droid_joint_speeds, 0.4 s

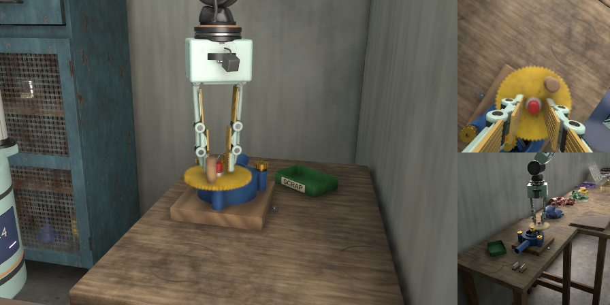R joints -4 26 117 0 38 69, 671 46 141, 0 0 -100, -91 -43 1, 38. Torso joints 30. Base. Camera 877 -734 407, -22 93 -30, 97 23 1

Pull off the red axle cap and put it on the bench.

[0.00, 0.00, 0.00, 0.00, 0.00, -0.01, 1.00, 0.000, 0.000, 0.000, 0.000]
